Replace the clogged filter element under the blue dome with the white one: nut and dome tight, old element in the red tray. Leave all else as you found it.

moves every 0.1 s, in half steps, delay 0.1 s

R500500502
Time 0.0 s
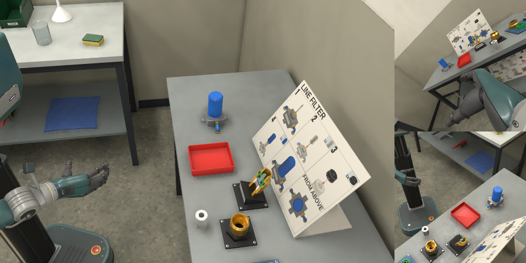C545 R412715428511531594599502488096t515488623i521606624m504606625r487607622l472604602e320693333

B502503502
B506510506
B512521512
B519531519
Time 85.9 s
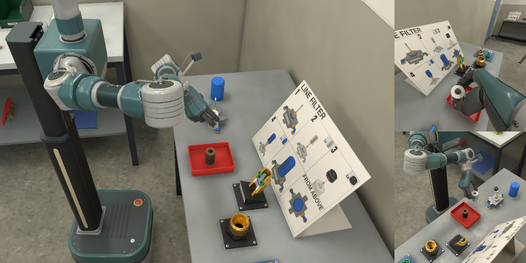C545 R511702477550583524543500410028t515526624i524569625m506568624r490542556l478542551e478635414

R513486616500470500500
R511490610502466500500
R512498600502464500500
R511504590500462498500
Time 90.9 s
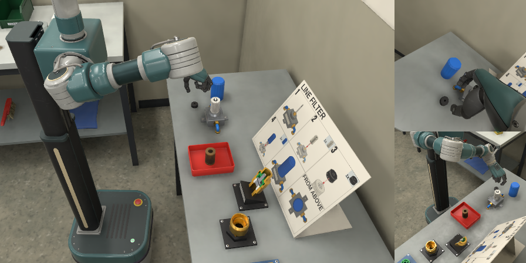C545 R497726532499600503597500523050t515514624i524579626m506579625r490540566l479540560e487638454

R491536505494490497500e507538509
R496514504e504514500
Re502504496
hold
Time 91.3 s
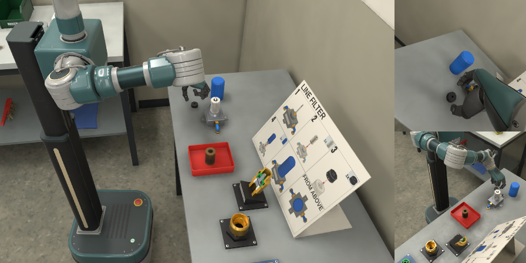C545 R496732533500600500595500530050t515514624i524579626m506579625r490540566l479540560e489643455

R498500500500500500500
hold
hold
hold
R498500500
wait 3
R498508500t500505500i500495500m500496501
R498516500
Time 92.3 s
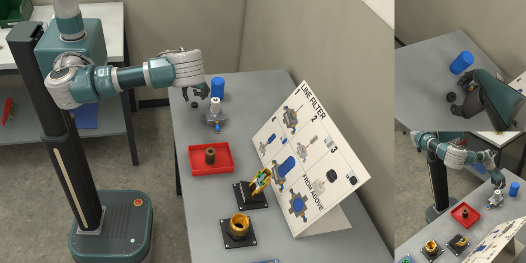C545 R496732532500600500596500530050t515514624i524579626m506579625r490540566l479540560e489643455

R498530502t500505500i500495500m500495500e504538498
R498538502t500504499m500498499e507556491
R498534500t501510499i500494499m500495499r500500498l500500498e505550494
R500522500t500501500i500499500m500499500r499500500l500499500
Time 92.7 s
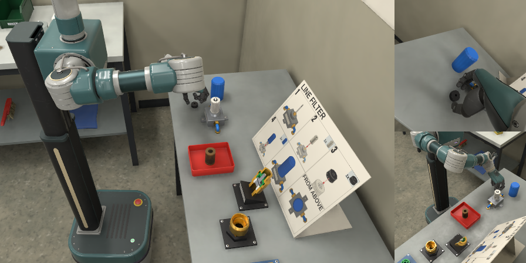C545 R496739532500600500596500530035t515523624i524572625m506573625r490540566l479540559e490652454

R498512502t500498501i500501500r500500501
Ri500503500r500500501l500500501
hold
R498500500t500499500
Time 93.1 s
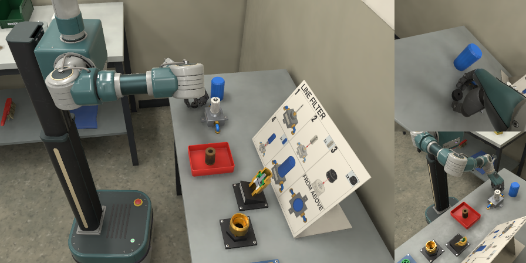C545 R496741533500600500596500530037t515521625i524573625m506573625r490540566l479539560e490653454

Rt500504500i500497500m500498500
Rt500510500i500491500m500492500
Rt500513500i500488500m500488500
Rt500505500m500492500
Rt501508498i499498499m500499499r500500499l500500499
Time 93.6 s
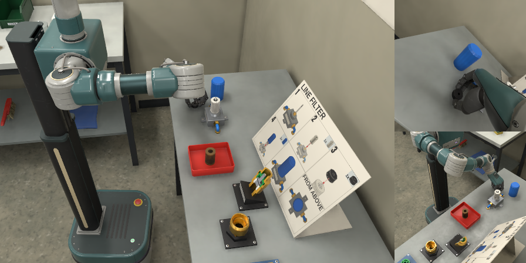C545 R496741532500600500596500530023t515527625i524566626m506565626r490540566l479539560e490653454

Rt502519493i498494497m500496496r500500497l500500497
Rt503529488i498489495m499491494l501500497
Rt503526490i498486496m499489495r500500497
R498496502t502525490i498484495m500486495r500500497l501501498
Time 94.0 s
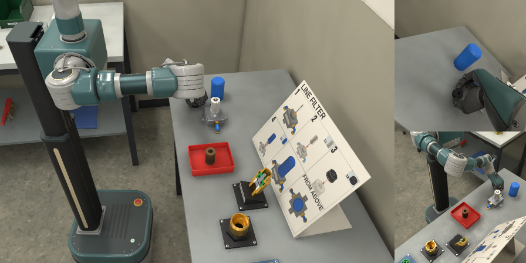C545 R496741532500600500596500530021t516531624i524567625m506566624r490540563l479539557e490653454

R498484502i498483495l501501498
R498466502r500500497l500500498
R500440500500498500500i497484495m499487495l500500498
R500418498500492500500t503526490i497485495r500501497l500500498
